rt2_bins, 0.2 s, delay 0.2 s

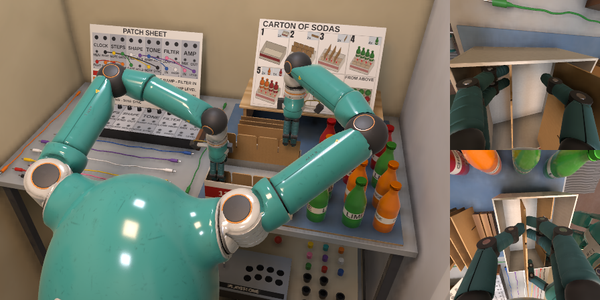R 484 -288 200, -11 0 -99, -99 -4 11, 0, tips 0 -7 145, 12 7 146, -12 7 146. L 423 -93 105, 30 1 -95, 95 2 30, 50, tips 0 34 146, 12 -33 147, -12 -33 147. Base. Camera -503 -353 955, 75 20 -63, 25 -97 -2

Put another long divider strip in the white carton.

0 125 128 110 128 120 126 255 128 128 129 128 128 128 128 128 128 128 128 128 128 128 128 154 128 128 128 128 128 128 128 128 128 128 128 128
